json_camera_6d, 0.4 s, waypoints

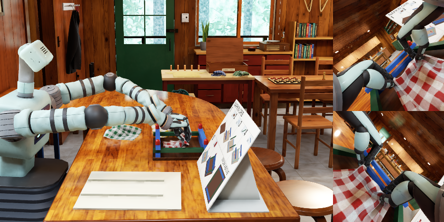R 87 124 1824, 37 87 32, 89 -43 15, 0, tips 14 28 104, 18 38 104, 3 38 105. L 83 103 1919, 32 95 -3, -90 32 29, 0, tips 11 -37 105, 19 -43 106, 3 -36 104. Base. Camera 1626, 0 -97 -24
{"right": {"position": [0.087, 0.124, 1.824], "rotation": [-0.267, -0.229, 0.936, 0.890, -0.432, 0.148], "gripper": 0.000, "thumb": [0.014, 0.028, 0.104], "index": [0.018, 0.038, 0.104], "middle": [0.003, 0.038, 0.105]}, "left": {"position": [0.083, 0.103, 1.919], "rotation": [-0.284, 0.069, -0.956, -0.903, 0.316, 0.291], "gripper": 0.000, "thumb": [0.011, -0.037, 0.105], "index": [0.019, -0.043, 0.106], "middle": [0.003, -0.036, 0.104]}, "base": [0.000, 0.000, 0.000]}

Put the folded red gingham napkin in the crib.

{"right": {"position": [0.110, 0.134, 1.828], "rotation": [-0.275, -0.210, 0.938, 0.879, -0.451, 0.156], "gripper": 0.000, "thumb": [0.016, 0.056, 0.091], "index": [0.015, 0.021, 0.095], "middle": [0.004, 0.029, 0.099]}, "left": {"position": [0.106, 0.114, 1.923], "rotation": [-0.292, 0.072, -0.954, -0.896, 0.330, 0.299], "gripper": 0.000, "thumb": [0.017, -0.066, 0.089], "index": [0.016, -0.022, 0.095], "middle": [0.004, -0.029, 0.099]}, "base": [0.000, 0.000, 0.000]}
